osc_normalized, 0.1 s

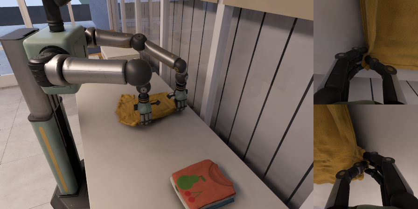R 432 -60 44, -1 2 -100, 35 -94 -2, 0, tips 0 -5 143, 23 1 144, 0 12 148, -23 1 144. L 661 83 29, -1 2 -100, -36 93 3, 1, tips 0 6 142, 23 -5 144, 0 -13 147, -23 -5 144. Base. Camera 422 -955 754, 8 83 -55, 100 -9 1

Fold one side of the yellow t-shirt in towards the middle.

[-0.012, 0.040, 0.012, 0.012, 0.005, -0.013, 1.00, 0.000, 0.000, 0.000, 0.000, 0.000, 0.000, 0.000, 0.000, 0.000, 0.000, 0.000, 0.000, -0.005, 0.013, 0.006, 0.014, 0.013, -0.003, 1.00, 0.000, 0.000, 0.000, 0.000, 0.000, 0.000, 0.000, 0.000, 0.000, 0.000, 0.000, 0.000, 0.000, 0.000, 0.000]
